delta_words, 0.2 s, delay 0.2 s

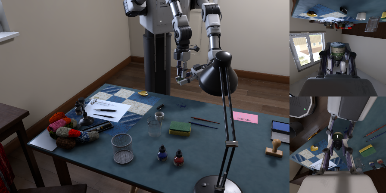R 175 562 1217, -1 100 0, 54 1 -84, 24. L 170 603 1215, -92 25 -30, 30 0 -95, 38. Camera 734, -2 50 87, 100 4 0

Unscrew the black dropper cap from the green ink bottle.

R up 1 away 1 ccw 50 close 24 L right 0 tipaway 0 close 38
